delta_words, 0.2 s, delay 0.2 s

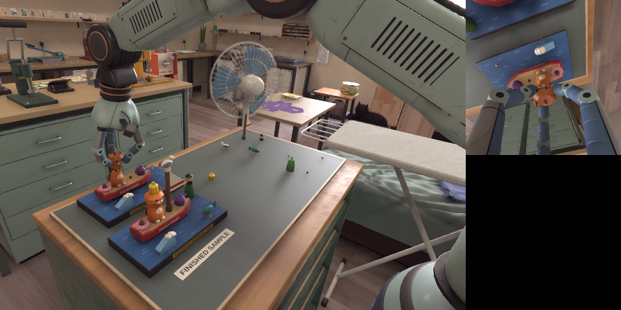R -256 300 569, -14 99 7, -98 -13 -12, 29, tips 0 -20 145, 20 13 145, -20 12 145. Base. Camera 433, 3 44 90, 100 -6 0

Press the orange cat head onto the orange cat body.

R left 2 down 8 tipaway 0 close 15t500531480i461476467m539478468 B500500500
